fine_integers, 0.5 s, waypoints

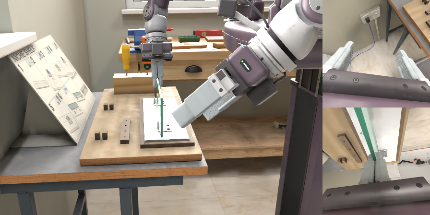R 366 -47 926, 1 42 -91, -100 2 -1, 6. L 342 452 1016, 67 -25 -69, -55 -80 -24, 94. Base. Camera 435 901 1190, -8 -94 -34, -100 9 -1
36579,-4714,92612,-19572,19933,4276,583,34172,45182,101612,27130,-9847,12255,9400,0,0,0

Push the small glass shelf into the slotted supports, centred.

36576,-4720,92724,-19578,19891,4286,3383,34125,45143,101629,27135,-9856,12271,9400,-20,-38,0
